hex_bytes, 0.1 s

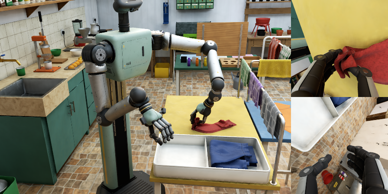R 57 647 1086, 47 75 -47, 53 -66 -52, 40, tips 0 -30 145, 23 28 147, 0 28 147, -23 28 147. L 288 827 1606, -45 85 27, 73 52 -44, 7, tips 0 15 146, 23 -2 147, 0 -10 149, -23 -5 147. Base. Camera 869, -1 37 93, 100 4 0

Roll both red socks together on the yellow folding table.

800800800800800800AF48008008008008008008008008008008008008068097F38697EC7E4FFF800800800800800800800800800800800800800800800
